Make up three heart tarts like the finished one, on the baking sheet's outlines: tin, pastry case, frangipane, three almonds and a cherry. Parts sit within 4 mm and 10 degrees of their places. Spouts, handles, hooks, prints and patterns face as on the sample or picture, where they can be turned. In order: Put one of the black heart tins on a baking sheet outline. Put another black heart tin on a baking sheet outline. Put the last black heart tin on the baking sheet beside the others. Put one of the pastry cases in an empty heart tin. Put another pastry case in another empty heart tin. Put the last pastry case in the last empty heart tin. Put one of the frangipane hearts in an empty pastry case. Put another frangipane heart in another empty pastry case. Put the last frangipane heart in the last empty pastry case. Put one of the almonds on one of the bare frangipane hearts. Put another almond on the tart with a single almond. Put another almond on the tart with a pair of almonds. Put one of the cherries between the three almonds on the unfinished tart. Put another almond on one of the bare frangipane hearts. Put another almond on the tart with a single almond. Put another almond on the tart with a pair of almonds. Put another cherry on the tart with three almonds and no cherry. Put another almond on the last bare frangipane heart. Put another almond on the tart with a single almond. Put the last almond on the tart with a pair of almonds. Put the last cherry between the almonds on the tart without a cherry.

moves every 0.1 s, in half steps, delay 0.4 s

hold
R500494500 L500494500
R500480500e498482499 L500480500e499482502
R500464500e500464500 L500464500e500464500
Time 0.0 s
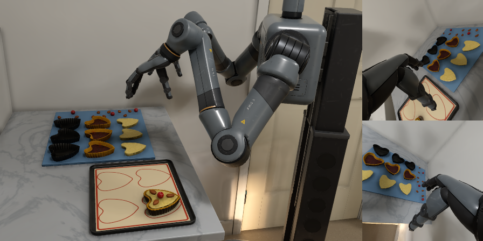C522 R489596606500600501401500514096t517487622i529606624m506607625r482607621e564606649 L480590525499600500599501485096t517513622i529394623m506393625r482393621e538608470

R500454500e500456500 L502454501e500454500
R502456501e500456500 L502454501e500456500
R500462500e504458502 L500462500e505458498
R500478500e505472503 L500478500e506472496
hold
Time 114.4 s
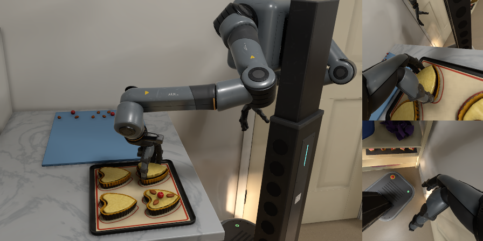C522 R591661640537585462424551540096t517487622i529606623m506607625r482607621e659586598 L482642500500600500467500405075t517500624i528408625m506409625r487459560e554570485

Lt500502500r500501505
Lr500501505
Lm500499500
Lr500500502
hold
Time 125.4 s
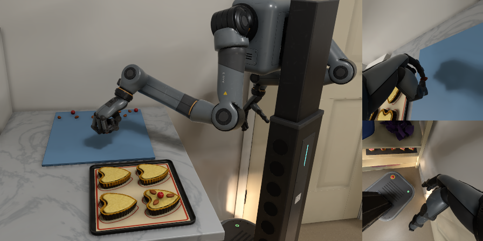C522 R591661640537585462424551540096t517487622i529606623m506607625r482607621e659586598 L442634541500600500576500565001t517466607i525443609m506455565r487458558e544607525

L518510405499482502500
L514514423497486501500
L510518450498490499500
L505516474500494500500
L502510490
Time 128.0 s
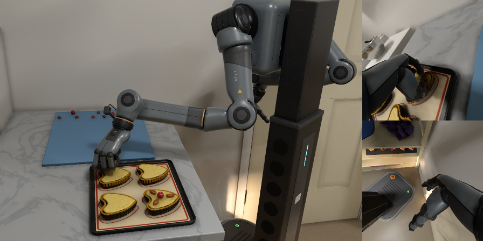C522 R591661640537585462424551540096t517487622i529606623m506607625r482607621e659586598 L449645499500600500545500589002t517468608i525442609m506455565r487458558e552604519

Lm500501507r500501506
Lm500500505r500501505
L500494500m500500503
L500486500m500500502r500500502
L497472507r500500501
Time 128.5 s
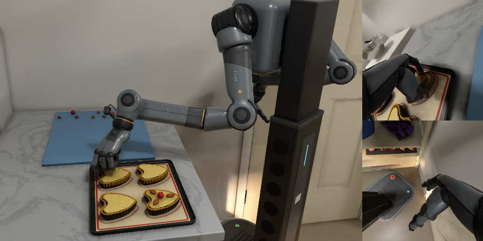C522 R591661640537585462424551540096t517487622i529606623m506607625r482607621e659586598 L449645499500600500545500589011t517473608i526435609m506456571r487459563e552604519

L491456520500502500500e485498493
L478456543500504500500e472502498
L465468572500508500500e458508509
L456482590500514500500
L453492597500518500500
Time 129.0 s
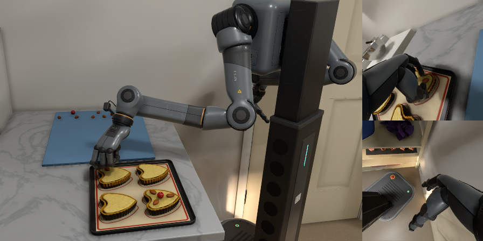C522 R591661640537585462424551540096t517487622i529606623m506607625r482607621e659586598 L449639501500600500546500589011t517473607i526434609m506456575r487460566e550604519

L455500598501522498500
L456500596501528498500
L456500596500532500500e457502513
L455502598502534501500e456500510
L453500597502536501500
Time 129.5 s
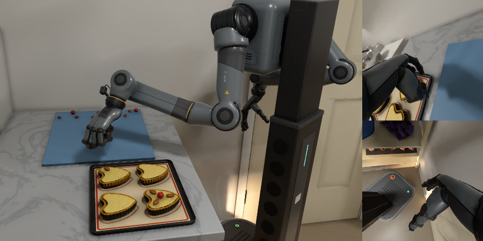C522 R591661640537585462424551540096t517487622i529606623m506607625r482607621e659586598 L438634523500600500557500582011t517473607i526434609m506456575r487460566e538607524

L454500595502538501500
L456500596502538501500
L456500596500538500500
L454500595500538500500
L454502595502538501500e448488522
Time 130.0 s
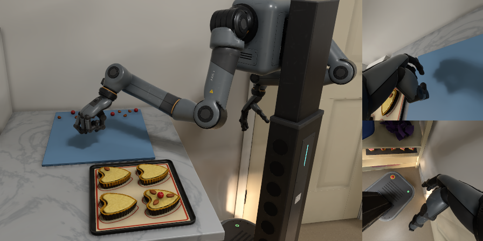C522 R591661640537585462424551540096t517487622i529606623m506607625r482607621e660586598 L425634549500600500580500559011t517473607i526434609m506456575r487460566e526607528

L456500596502538501500
L456500596502538501500
L456500596502536501500
L455502598502534501500
L456504596502530501500
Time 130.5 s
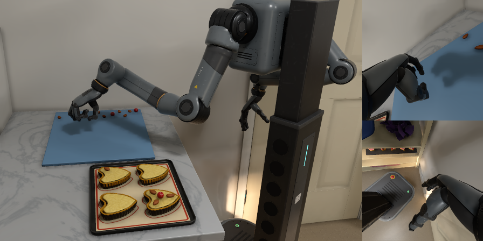C522 R591661640537585462424551540096t517487622i529606623m506607625r482607621e660585598 L413634576500600499596500527011t517473607i526434609m506456575r487460566e512605535

L455508594502526501500
L458516586502522501500
L467526571502516501500
L480528548502510501500
L491526524502506501500
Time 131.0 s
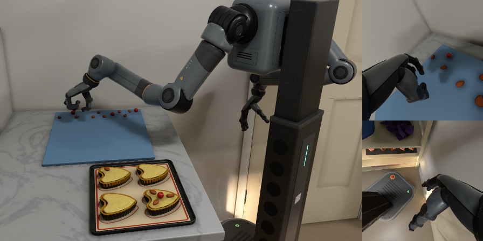C522 R591661640537585462424551540096t517487622i529606623m506607625r482607621e659586598 L401635601500600499600500498011t517473607i526434609m506456575r487460566e498600548

L497518507502504501500
hold
L500502500
hold
hold
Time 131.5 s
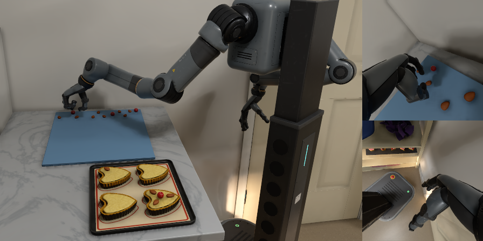C522 R591661640537585461424551540096t517487622i529606623m506607625r482607621e659586598 L395641613500600500599500488011t517473607i526434609m506456575r487460566e493596556

hold
L500506500
L500516500
L502526501
L503532499
L501528498
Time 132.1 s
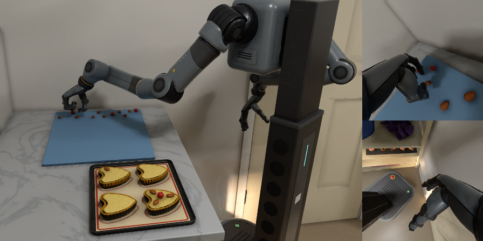C522 R591661640537585462424551540096t517487622i529606623m506607625r482607621e659586598 L395642613500600500599500488011t517473607i526434609m506456575r487460566e493596557

L501518498
hold
L500502500
hold
hold
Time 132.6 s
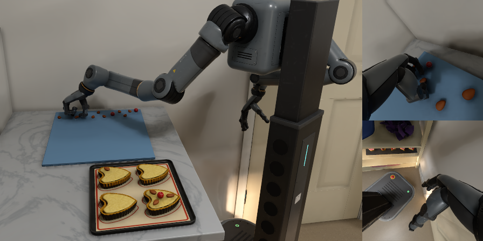C522 R591661640537585462424551540096t517487622i529606623m506607625r482607621e659586598 L395649613500600500599500488011t517473607i526434609m506456575r487460566e494597558

Lt500495500i499505500
hold
Li499505500
Li499505500
Li499505500
Lt500499500i499505500
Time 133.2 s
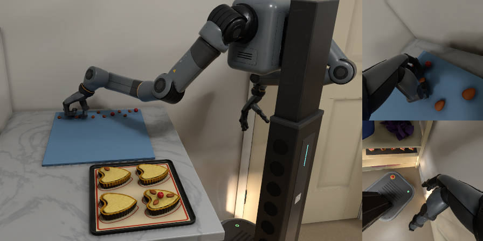C522 R591661640537585462424551540096t517487622i529606623m506607625r482607621e659586598 L395649613500600500599500488006t517470608i525438609m506456575r487460566e494597558

Lt500502500i500501500
Lt501499499i500501499m500500499r500500499
Lt501497498i500502498m500500497r500500497
hold
Lt500496499i500503499m500500497r500500497
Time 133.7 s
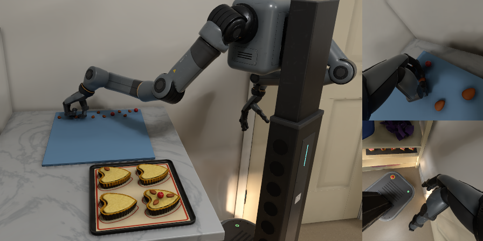C522 R591661640537585462424551540096t517487622i529606623m506607625r482607621e659586598 L395649613500600500599500488002t517469608i525444609m506456575r487460566e494597558

Lm500500497r500500497
Lm500500497r500500497
Li500504499m500500497r500500497
Lm500500497
L500496500
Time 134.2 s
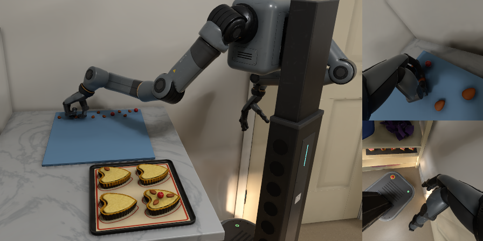C522 R591661640537585462424551540096t517487622i529606623m506607625r482607621e659586598 L395649613500600500599500488001t517468607i525444608m506456571r487460563e494597558

L500486500m500499498r500499499
L502468496
L504448491e497498479
L514442469
L526446439
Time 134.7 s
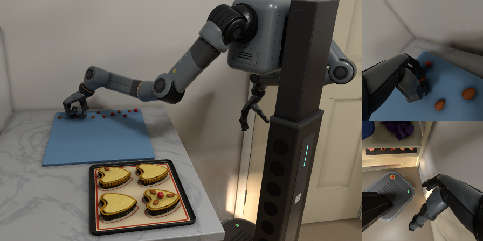C522 R591661640537585462424551540096t517487622i529606623m506607625r482607621e659586598 L395648613500600500599500488001t517467607i525444609m506456567r487460559e494597558

L535464415
L542480405
L543492401
L543498401500502500500
L543500401498504499500
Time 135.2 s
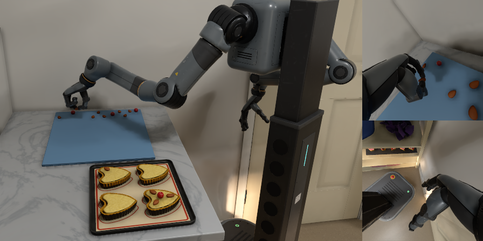C522 R591661640537585461424551540096t517487622i529606623m506607625r482607621e659586598 L400635601499600500599501488001t517467607i525444609m506455566r487459559e498599545

L543500401
L543500403501502498500
L543500403501502498500e559486430
L543500401
L543500401500504500500
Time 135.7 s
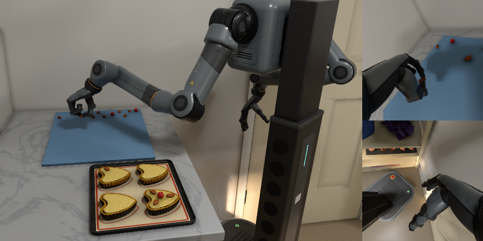C522 R591661640537585461424551540096t517487622i529606623m506607625r482607621e659586598 L412634574499600500599501486001t517467607i525444609m506455566r487459559e513602524

L543500403
L543498403500502500500
L543498403498502499500
L543500401
L543500401501502498500
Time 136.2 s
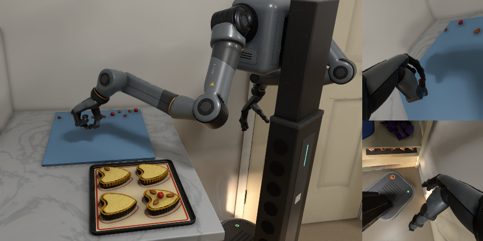C522 R591661640537585461424551540096t517487622i529606623m506607625r482607621e659585598 L423634551499600500599501484001t517467607i525444609m506455566r487459559e527598510

L543500401500504500500t501497500i500504497m500500499r500499499
L543500401
L543500403500502500500
L543502403
L543504403
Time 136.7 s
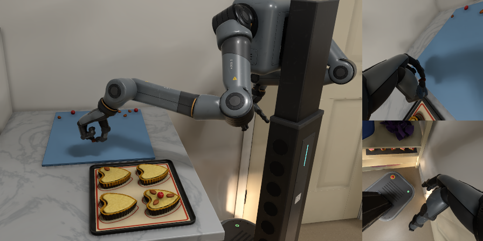C522 R591661640537585461424551540096t517487622i529606623m506607625r482607621e659585598 L436634521500600500598500481001t517467607i525444609m506455566r487458559e548588497

L538508412
L533514425500502500500e526492501
L523518445e516514514
L513520471
L506514487
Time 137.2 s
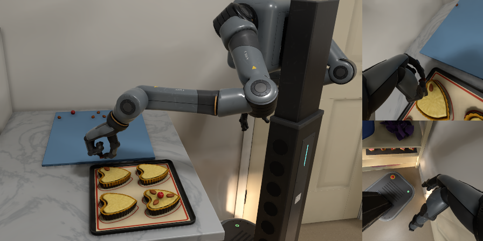C522 R591661640537585461424551540096t517487622i529606623m506607625r482607621e659585598 L446635498500600500598500480001t517468608i525444609m506455565r487458558e558579492

hold
hold
hold
hold
hold
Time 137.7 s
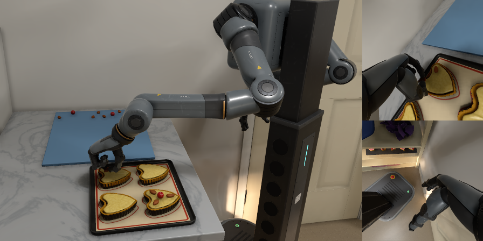C522 R591661640537585462424551540096t517487622i529606623m506607625r482607621e659586598 L451639488500600500598500479001t517468608i525444609m506455565r487458558e562580493

L500508500
L500518500
L500524500
L500524500
L500520500
L502514501
hold
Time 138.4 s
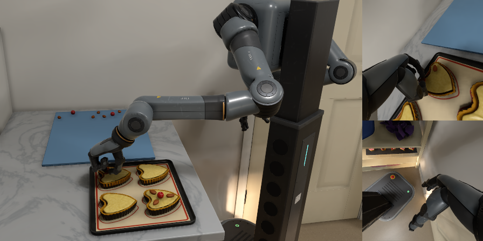C522 R591661640537585462424551540096t517487622i529606623m506607625r482607621e659586598 L451642488500600500598500479001t517468608i525444609m506455565r487458558e561581493

hold
hold
Lt501498500i500502499
Lt500500499i500501500
Lt500501500i500499500
Lt500502500i500498500
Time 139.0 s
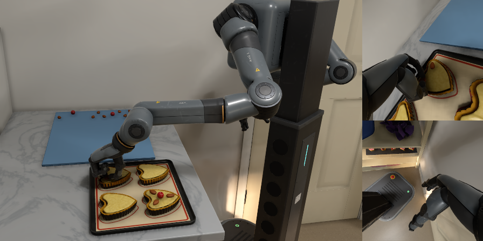C522 R591661640537585462424551540096t517487622i529606623m506607625r482607621e659586598 L451645488500600500598500479001t517468608i525444609m506455565r487458558e561582494

Lt500502500i500497500
Lt500503500i500497500
Lt500506501i501492500m500501504r500501503
Lt501503500m500501507r500501505
Lm500501507r500502506
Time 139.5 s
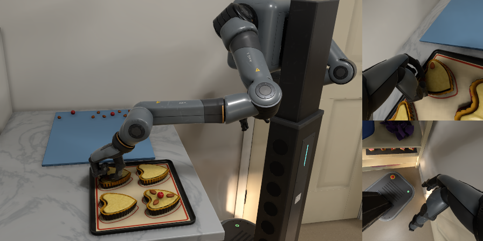C522 R591661640537585462424551540096t517487622i529606623m506607625r482607621e659586598 L451645488500600500598500479004t517469608i525443609m506455565r487458558e561582494

Lm500500505r500501505
L500494500m500500503r500501504
L500484500m500500502
L496470509
L491456524
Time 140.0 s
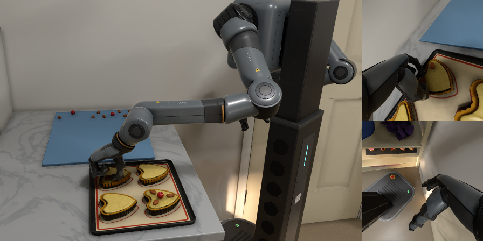C522 R591661640537585462424551540096t517487622i529606623m506607625r482607621e659586598 L451645488500600500598500479011t518473608i526435609m506457572r487460563e561582494

L483454552
L476466581
L469482600500498500500m500500501
L467494606
L467500606501498498500
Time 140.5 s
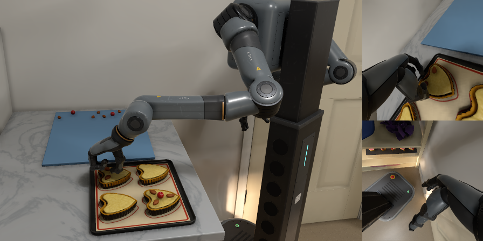C522 R591661640537585462424551540096t517487622i529606623m506607625r482607621e659586598 L450639490500600500598500479011t518473608i526434609m506457574r487460566e562580493

L468502607501498498500
L468500607500496500500
L468500607
L468500608500496500500
L468502607500496500500
